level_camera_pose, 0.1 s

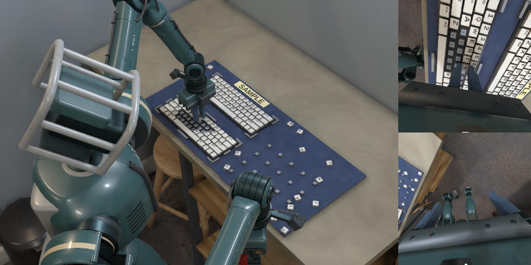R 36 1107 699, 0 100 0, -5 0 -100, 110. L -98 1355 1359, 0 100 0, 79 0 61, 15. Base. Camera 1395, -5 72 69, 100 7 0
R509777425500600500495500400110 L475839590500600500579500561015 B500500500

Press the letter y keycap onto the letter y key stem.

L476839590500600500579500561012
